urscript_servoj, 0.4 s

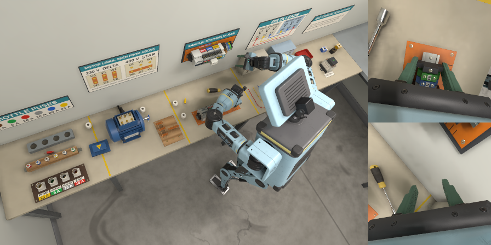R joints 97 52 -72 119 -134 79 13, 571 -232 257, 72 2 -69, 55 -62 56, 53. L joints 92 1 -97 82 -100 67 -24, 406 -122 24, -7 -24 -97, -96 28 0, 49. Torso joints 464. Base. Camera 155 885 1560, 21 -36 -91, -66 -74 14
servoj([1.6909, 0.9101, -1.2549, 2.0703, -2.3341, 1.3826, 0.2210]) # right
rq_move(133) # right
servoj([1.6094, 0.0110, -1.6960, 1.4338, -1.7422, 1.1722, -0.4195]) # left
rq_move(142) # left
set_torso([0.464])
set_base([0.000, 0.000, 0.0000])

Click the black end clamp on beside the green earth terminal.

servoj([1.6885, 0.9095, -1.2567, 2.0690, -2.3358, 1.3815, 0.2210]) # right
servoj([1.6095, 0.0104, -1.6950, 1.4337, -1.7412, 1.1730, -0.4194]) # left
rq_move(114) # left
set_base([0.000, 0.000, 0.0001])
